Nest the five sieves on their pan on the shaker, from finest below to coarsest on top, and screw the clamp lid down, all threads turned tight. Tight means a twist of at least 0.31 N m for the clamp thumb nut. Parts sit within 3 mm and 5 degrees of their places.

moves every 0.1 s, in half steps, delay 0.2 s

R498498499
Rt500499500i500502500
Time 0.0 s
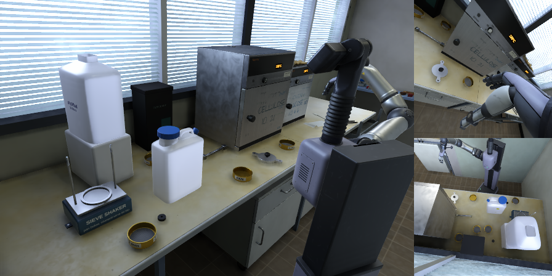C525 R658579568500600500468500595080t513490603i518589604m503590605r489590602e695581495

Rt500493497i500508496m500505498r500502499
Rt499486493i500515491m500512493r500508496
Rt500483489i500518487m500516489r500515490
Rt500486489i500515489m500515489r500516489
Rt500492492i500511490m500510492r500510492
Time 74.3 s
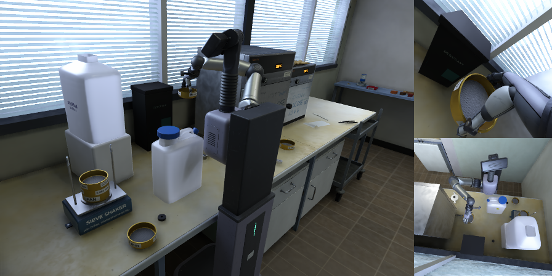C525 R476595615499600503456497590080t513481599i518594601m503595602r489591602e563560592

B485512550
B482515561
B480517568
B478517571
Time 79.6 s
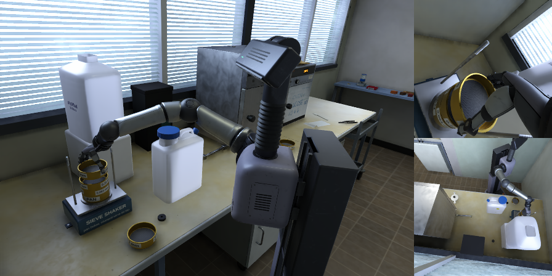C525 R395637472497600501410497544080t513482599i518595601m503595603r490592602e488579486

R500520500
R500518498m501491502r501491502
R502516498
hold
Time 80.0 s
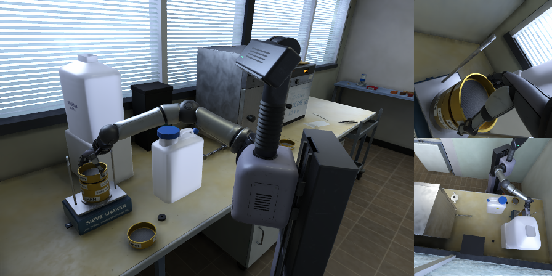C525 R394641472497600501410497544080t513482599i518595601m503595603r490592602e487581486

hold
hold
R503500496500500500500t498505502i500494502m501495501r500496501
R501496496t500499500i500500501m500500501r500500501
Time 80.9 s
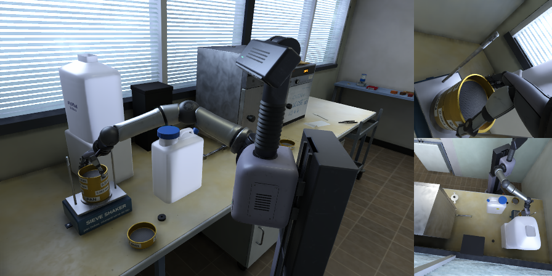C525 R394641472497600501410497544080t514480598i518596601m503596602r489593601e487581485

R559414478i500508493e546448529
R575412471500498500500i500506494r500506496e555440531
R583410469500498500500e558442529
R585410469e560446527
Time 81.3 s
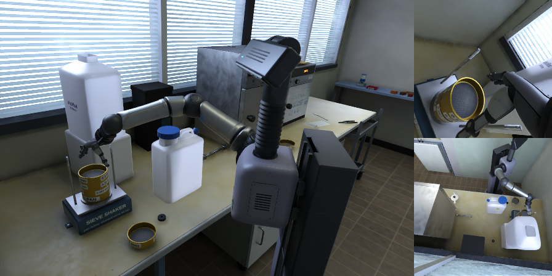C525 R400628470497600501410496543080t513472592i518605596m503607594r489606591e492573489

R583410471e559452523
R576414473500498498500
R568418476
R552436481
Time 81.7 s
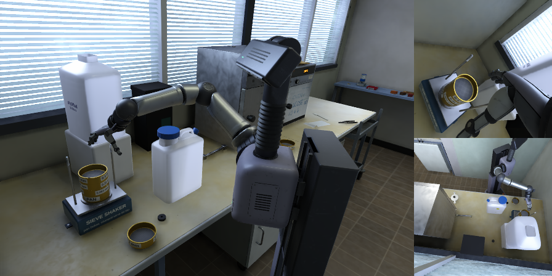C525 R414613465496600501409496542080t513471592i518608592m503609593r489609590e502564494

R537452487
R520474491
hold
R503496496
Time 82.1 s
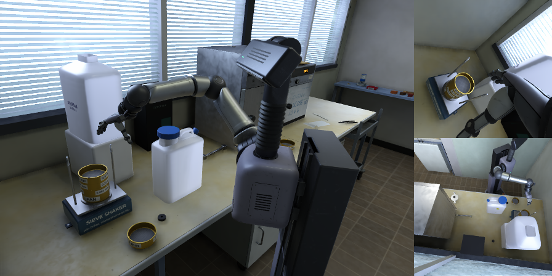C525 R424601462497600501409497542080t513471592i518608592m503609593r489609590e509558495

hold
hold
B500498498
B498493492
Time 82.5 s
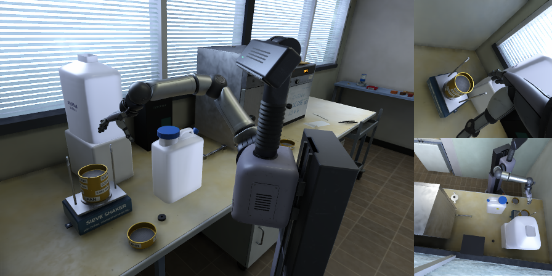C525 R425599462497600501409497542080t513471592i518608592m503609593r489609590e510558495

B495486483
B492479473
B490472464
B488465456
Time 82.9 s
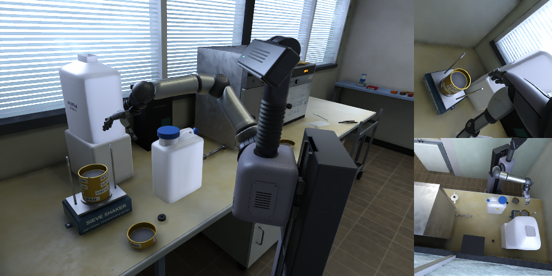C525 R428600469498600502411497545080t513471592i518608592m503609593r489609590e514557499

B485459448
B483454441
B480450435
B479446429
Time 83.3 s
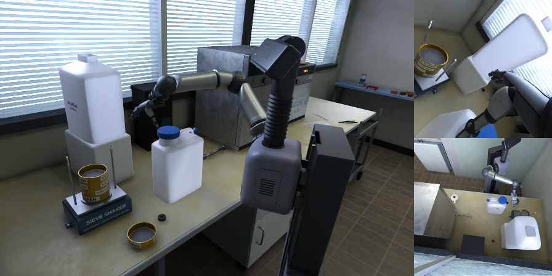C525 R446600501498600502418497557080t513471592i518608592m503609593r489609590e533557517

B477442425
B476440422
B475438419
B474437418
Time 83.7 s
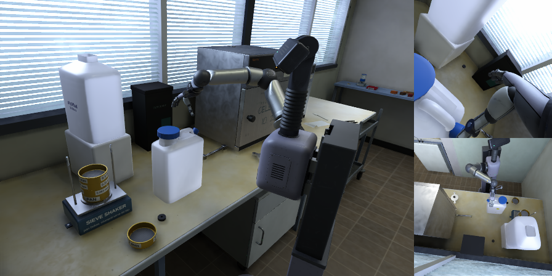C525 R482600545498600502432497573080t513471592i518608592m503609593r489609590e569557540

B474437418
B475438419
B476439420
B476441424
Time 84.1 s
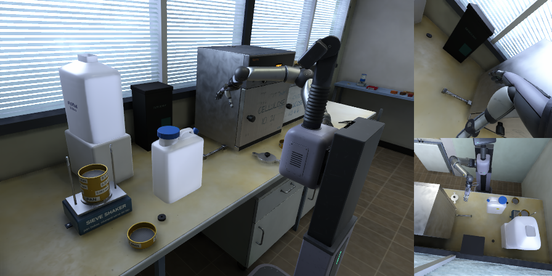C525 R534600583498600503452497588080t513471592i518608592m503609593r489609590e616557557

B478445428
B480449433
B482453439
B484458446
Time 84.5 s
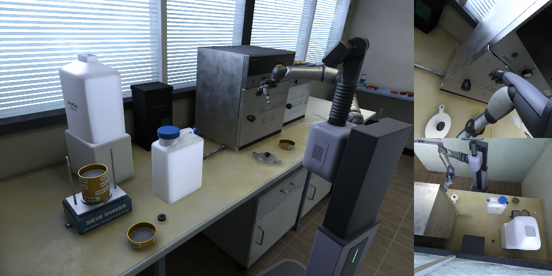C525 R588600606499600503473497596080t513471592i518608592m503609593r489609590e663557562

B487464453
B489470462
B492477470
B495484479
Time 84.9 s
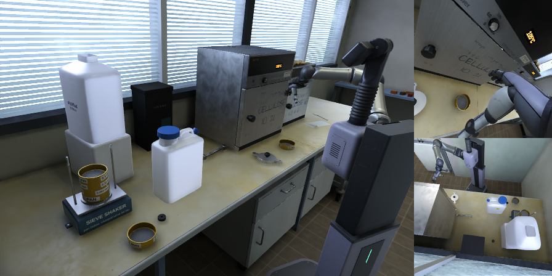C525 R628599614499600503488497599080t513471592i518608592m503609593r489609590e697557559

B497491488
hold
hold
hold
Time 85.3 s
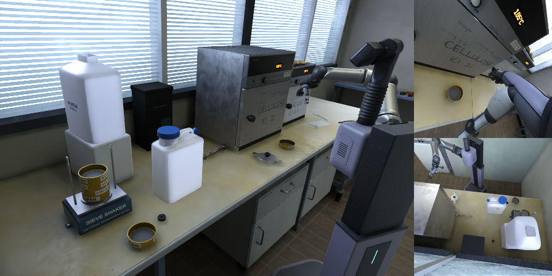C525 R641599616500600503494497600080t513471592i518608592m503609593r489609590e710557556

hold
hold
hold
hold
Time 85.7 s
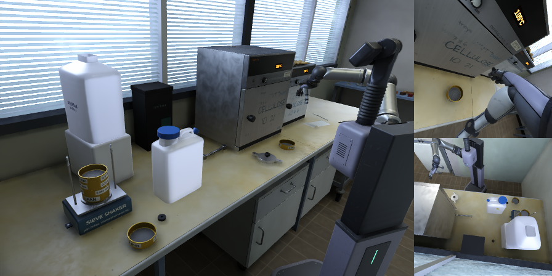C525 R641600616500600503493497600080t513471592i518608592m503609593r489609590e711558556

hold
R499516507
R502536517500498500500
R503564531
R503584544500496500500
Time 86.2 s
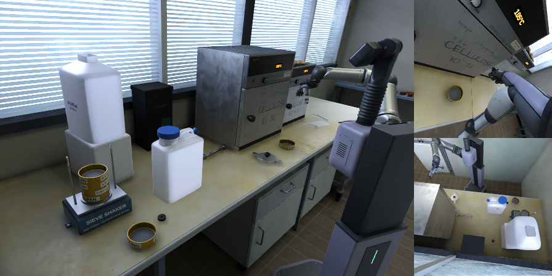C525 R641600616500600503493497600080t513471592i518608592m503609593r489609590e711558557

R503602551500496500500e492544535
R502608555500496500500e487550538
R502612555500496500500e484554539
R500612557501496498500
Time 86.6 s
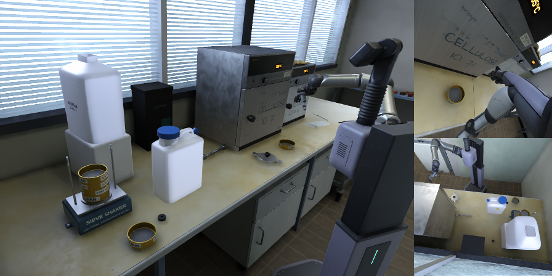C525 R642613623500600503492497600080t513471592i518608592m503609593r489609590e710563561

R502614555503496500500
R502614555502496501500
R504614552
R507612552500496500500e471568530
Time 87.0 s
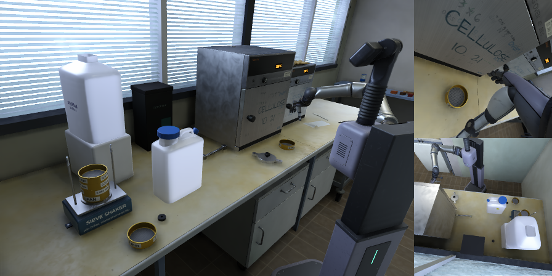C525 R642633633500600503489497599080t513471592i518608592m503609593r489609590e706572567

R508614550e470574527
R507614549e466578524
R504610547e459578519
R503600541503498500500e463578514
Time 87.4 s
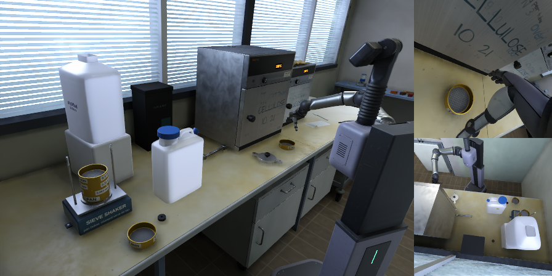C525 R643654643500600502487498599080t513471592i518608592m503609593r489609590e701583573

R501578531e468564508
R501554521
R500528510
hold
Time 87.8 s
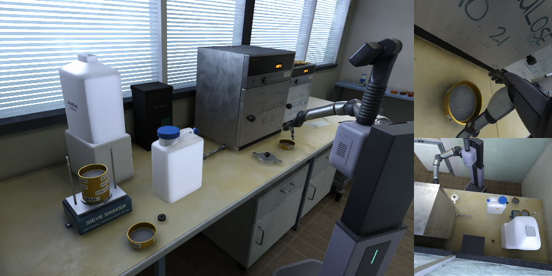C525 R644672651500600503486497599080t513471592i518608592m503609593r489609590e694596576

R500502500500500500500
hold
hold
hold
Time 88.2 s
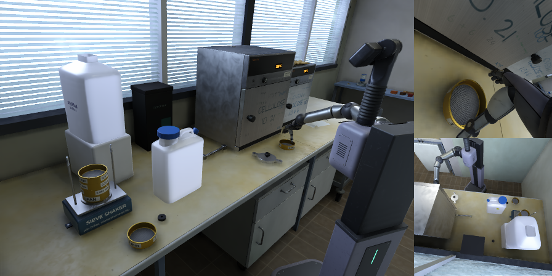C525 R644676652500600503486497599080t513471592i518608592m503609593r489609590e692600576

hold
hold
R498496496
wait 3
R500510497
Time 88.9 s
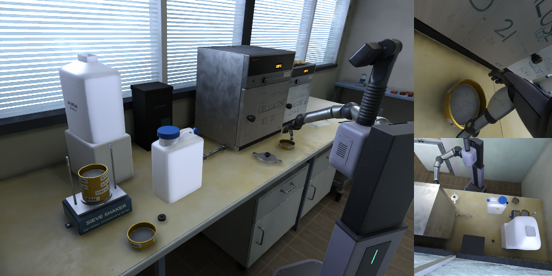C525 R644676652500600503486497599080t513471592i518608592m503609593r489609590e692600576

R500524497
R500538497
R498544499
R498540499
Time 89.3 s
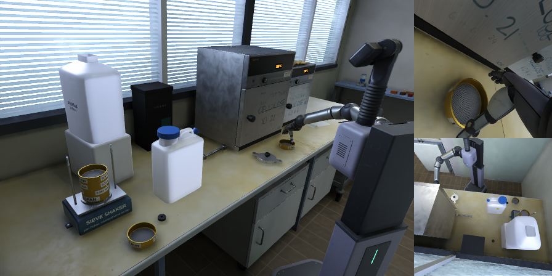C525 R644678652500600503486497599080t513471592i518608592m503609593r489609590e692601576

R498534496
R500518497
R500508497
hold
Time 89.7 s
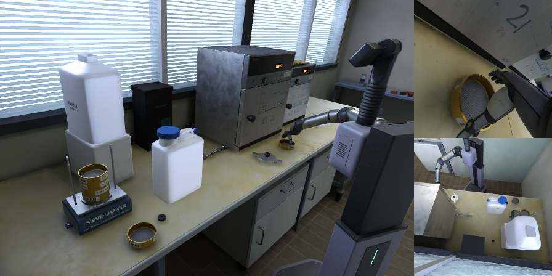C525 R644685652500600503486497599080t513471592i518608592m503609593r489609590e689605576

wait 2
Rt500505504i500493505m500494504r500493505
hold
Ri500494504m500494504r500493504
Ri500495504m500495504r500494504
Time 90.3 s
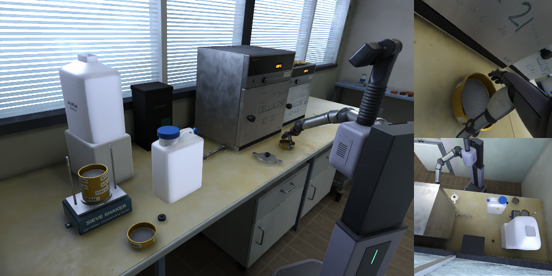C525 R644686652500600503486497599080t513472592i518606593m503607594r489608591e689606576

Rt500501500i500495503m500495503r500495503
Rt500502501i500494503m500495503r500496503
Rt499503502i500498501m500495503r500495503
Rt499504503m500496503r500495503
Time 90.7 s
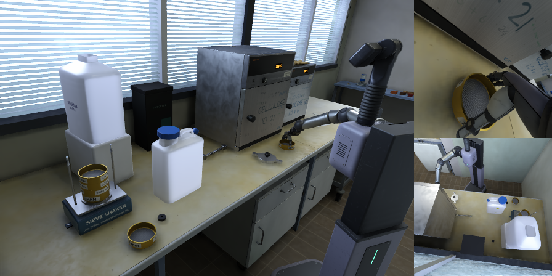C525 R644686652500600503486497599080t513476596i518599599m503600599r489599597e689606576

Rt500502502m500495503r500495503
Rt500505502i500497501m500499500
Rt501511504i500493503m500497500r500499501
Rt500516505i500490503m500495500r500497501
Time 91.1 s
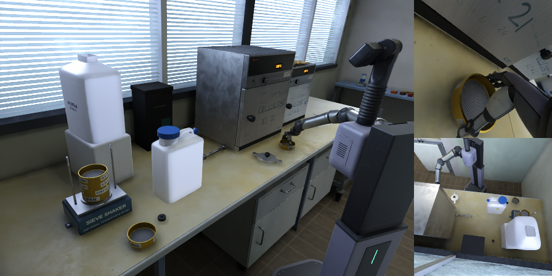C525 R644686652500600503486497599080t512479598i518598599m503596602r489593600e689606576

Rr500496501
Rt499515505i499489504m500491502r501494502
hold
Rr501495501
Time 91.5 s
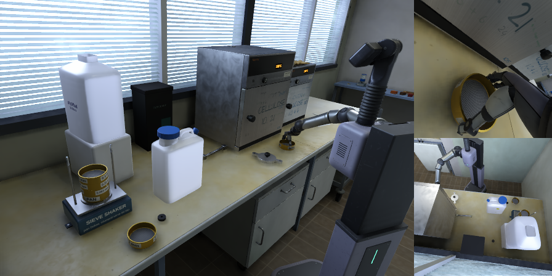C525 R644686652500600503486497599080t514483599i518595600m503596602r489592601e689606576

Rm500493502
hold
R498498499t498515505i500490504r501497501
R498494499
R498482499
R500466497
R500442497
R499422492502498501500
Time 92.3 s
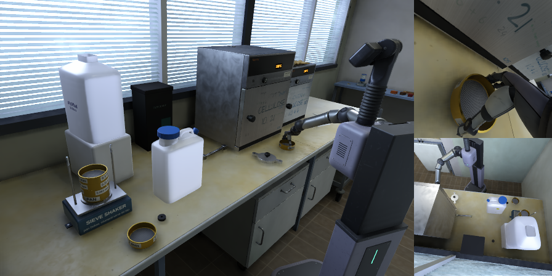C525 R644685652500600503486497599080t513481599i518595601m503595603r489592601e689606576

R494402482502496501500e537440499
R490388471500494500500
R486378463500492500500
R484372459500490500500
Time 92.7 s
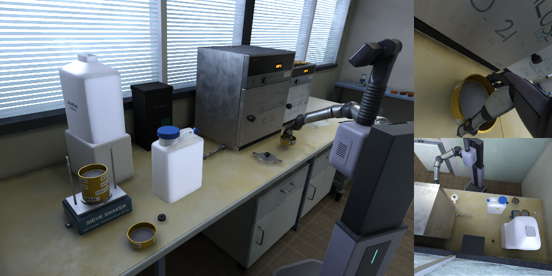C525 R644674651499600503485497599080t513481599i518595601m503595603r489592601e693597576

R484372456500490500500
R484370456500490500500t498515504m501493501e533436478
R482372455500492500500e530442475
R484370456500492500500e526446474
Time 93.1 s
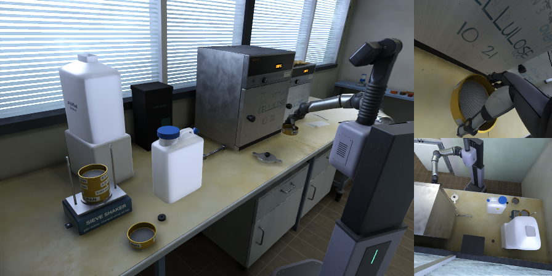C525 R642653645499600504480496598080t513481599i518595601m503595603r489592601e700584573

R482370455500492500500e521446474
R485370455498492499500i499489503r500495501e517450473
R484372453498492499500
R484372456500492500500
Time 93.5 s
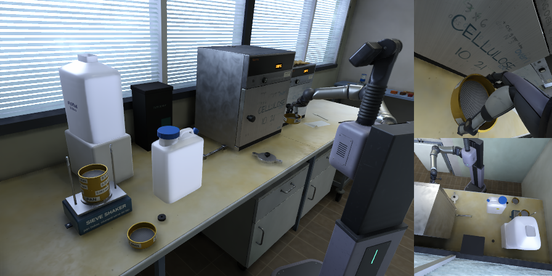C525 R639631638499600504475496597080t513482600i518595601m503595602r489592601e705574568

R484374456500492500500
R484378459500492500500t497512504r501496501
R486396463500492500500e497470482
R490420471
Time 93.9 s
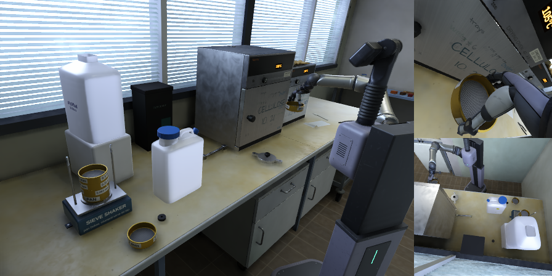C525 R637609631499600503471497596080t513482600i518595600m503595602r489592601e707565563

R494450482
R498474490
hold
hold
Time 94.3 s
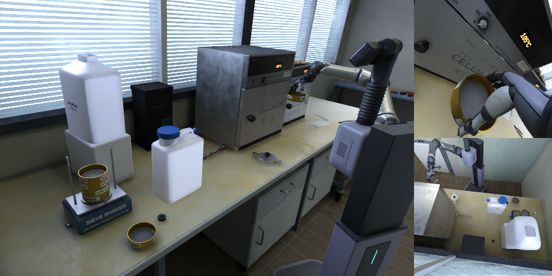C525 R635594625498600503467497594080t512481599i518595601m503595602r489592601e706561561

hold
Rt499512504
B500504503
B501510509
B501518515
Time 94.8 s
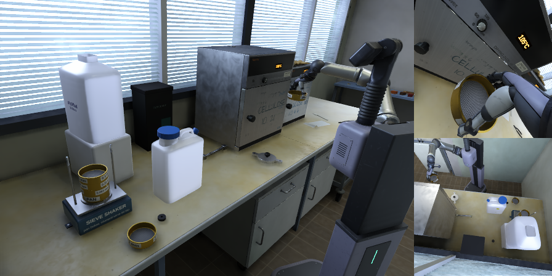C525 R635593625498600503467497594080t512481599i518595601m503595602r489592601e706560560

B502526521
B502533527
B502539532
B502545537
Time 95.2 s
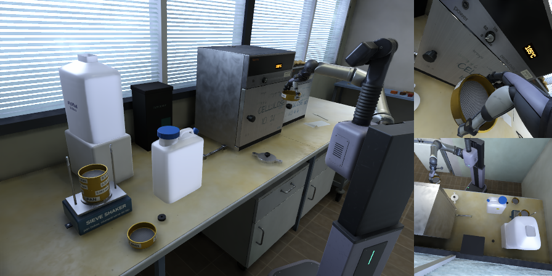C525 R622593622498600503463497593080t512481599i518595601m503595602r489592601e695560560

B503550542
B503555547
B502560551
B502565553
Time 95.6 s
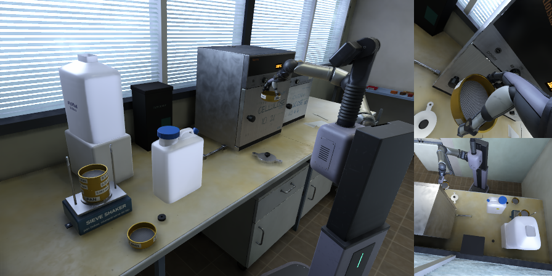C525 R588593612498600503454497588080t512481599i518595601m503595602r489592601e668560558

B502568556
B502570558
B502571560
B502572560
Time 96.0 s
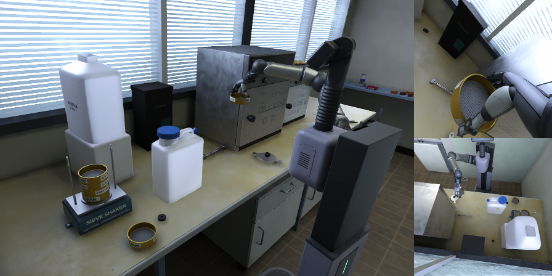C525 R541593590498600502440497580080t512481599i518595601m503595602r489592601e629560550

B502572561
B502572560
Rt500512504m499493502r501495502 B502570559
B502568557
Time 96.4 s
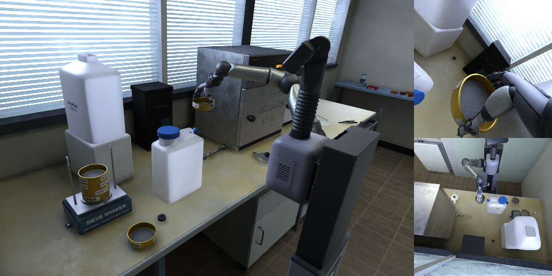C525 R493593557497600502427497568080t513481599i518595601m503595602r489592601e587560533

B503565555
Ri500489504m500493501r501494502 B503561551
B502557547
B502552543
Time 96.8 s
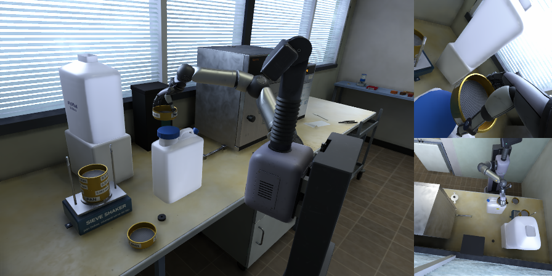C525 R454593517497600501416497554080t514481599i518594601m503595603r489591602e550560510

Rt497512503r501493502 B502547539
B502541534
B502534529
B502527523
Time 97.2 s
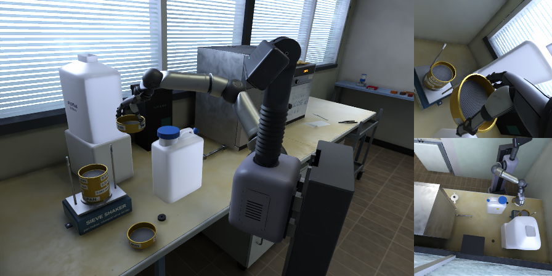C525 R428593482497600501410497543080t514481599i518594601m503595603r489591602e525560488

B502520517
B501513511
Rt495511503i499488504m501493501
hold
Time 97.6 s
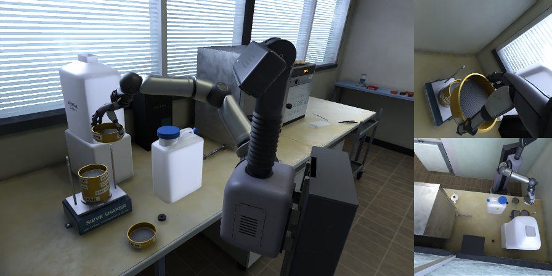C525 R416593462497600501407497536080t514482599i518595601m503595603r489591602e512560475

hold
hold
hold
hold
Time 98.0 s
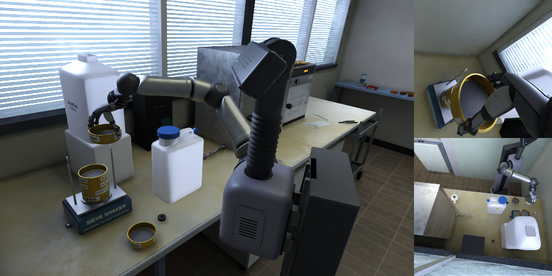C525 R416593460497600501406497535080t513482599i518595601m503595603r489591602e511560473

hold
hold
R494510502
R486526508502498500500
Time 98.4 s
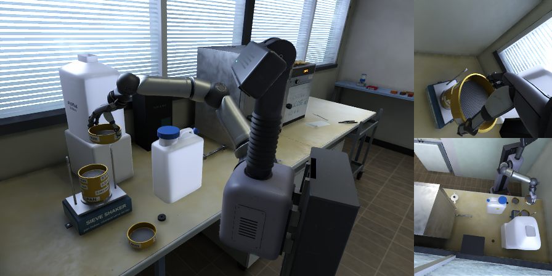C525 R416593460497600501406497535080t513482599i518595601m503595603r489591602e511560474

R474550518
R466568526500496500500
R458582533500496500500
R454590533500496500500
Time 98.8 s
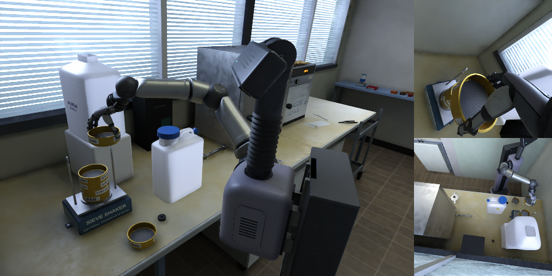C525 R413597462497600501406496534080t513482599i518595601m503595603r489591602e509562474

R450594529500494500500e456554503
R448594523500494500500e454558497
R450588517500494500500e454558493
R454578515502494500500
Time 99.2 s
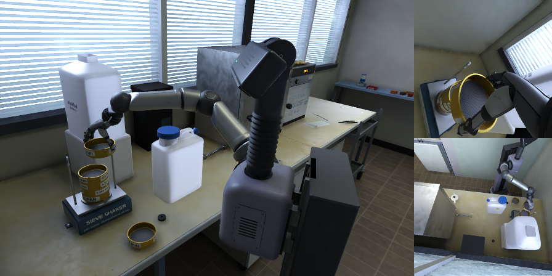C525 R405613468497600501405497532080t513482599i518595601m503595603r489591602e503569474

R464558510
R476540506502496502500
R488518502500498502500
R496506500
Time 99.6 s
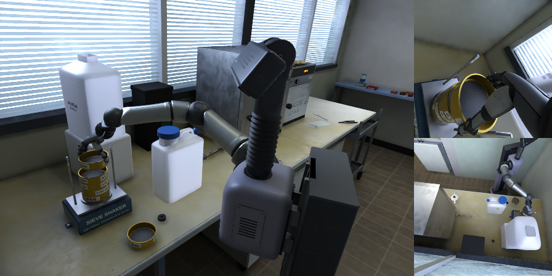C525 R397627471498600501404498528080t513482599i518595601m503595603r489591602e495578473

hold
Ri500487504m500492501r501492502
hold
R502498498
R500508498
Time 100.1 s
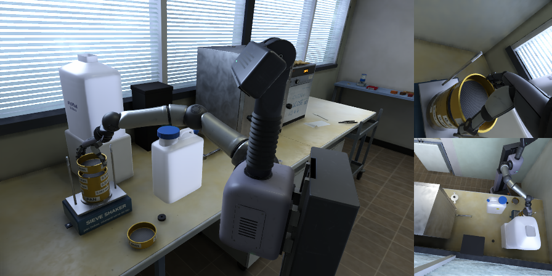C525 R395630472497600501404497527080t513482599i518595601m503595603r489591602e494581472

R498518498
R498522498
R498520498
R500516498
R502514498
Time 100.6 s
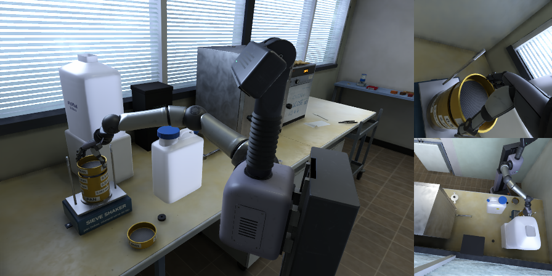C525 R395633472497600501404497528080t513482599i518595601m503595603r489591602e493582472

hold
hold
hold
Rt498506502i500494502m500496501r501496501
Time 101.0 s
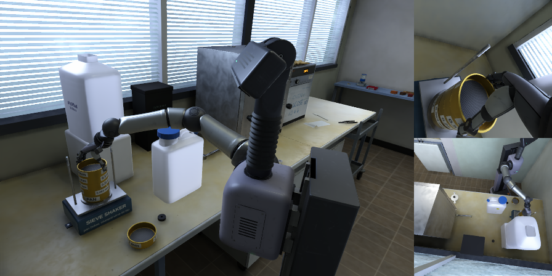C525 R395636472497600501404497528080t513482599i518595601m503595603r489591602e493583472

R502496496t500501500i500500501m500500501r500500501
R502478496t500498499i500501499m500501499r500501499
R504458496t500497498i500501498m500502498r500502498
R520442488t500496498i500502498m500503497r500503497
R544440477500504500500t498494496i500509493m500508494r500512492e538458519
